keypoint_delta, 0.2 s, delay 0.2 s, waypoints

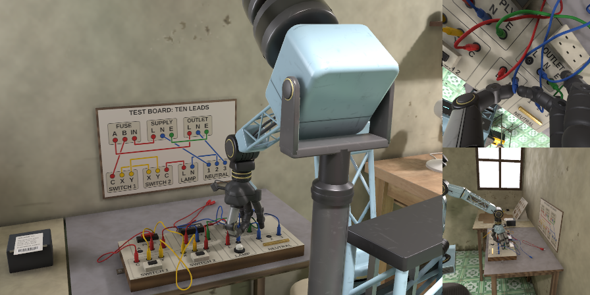R 57 626 1234, -1 100 -1, 49 2 87, 4, tips 0 -16 158, 30 96 176, 0 11 161, -30 95 176. Camera 1519, 0 27 96, 100 0 0

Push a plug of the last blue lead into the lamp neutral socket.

R497511501508501501503500494t500515490i500500500m500476484r500500500
